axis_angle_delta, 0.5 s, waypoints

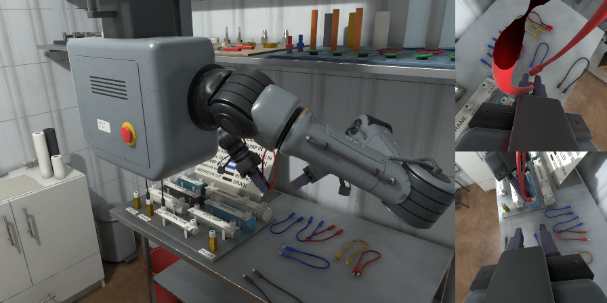R 418 -150 1136, 6 72 -69, 100 -8 0, 36. L 426 -7 1073, 25 -54 -80, -90 -43 0, 13. Base. Camera -458 -658 1615, 69 63 -35, 67 -74 -3

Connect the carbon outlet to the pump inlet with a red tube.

right position: 1.5 9.7 -4.8; rotation: 0.29 -0.65 0.70 28.0
left position: 0.0 0.0 0.0; rotation: 0.93 0.36 0.02 0.1; gripper: 0.0
